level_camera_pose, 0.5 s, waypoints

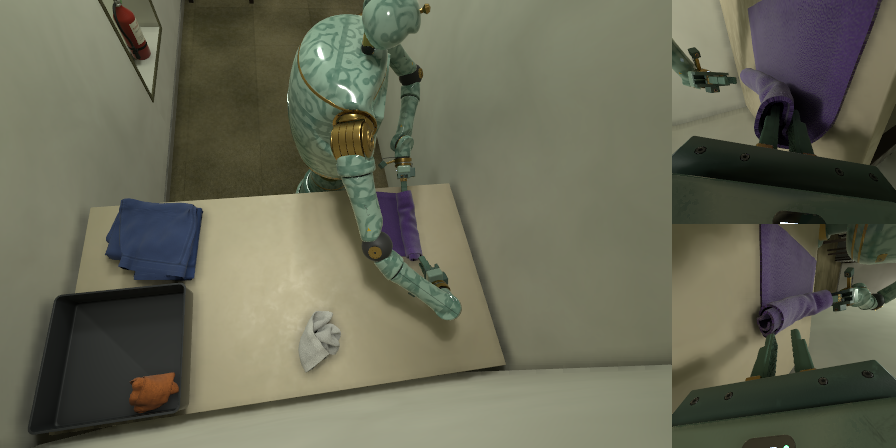R 418 1105 374, -11 52 85, -27 -84 47, 20. L 387 1139 659, 11 49 -86, 23 83 50, 13. Base. Camera 1186, 9 90 42, 100 -10 0
R605776343489552585473416547020 L597785415511549414523583550013 B500500500

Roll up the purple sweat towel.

L594778435512547412522585548013
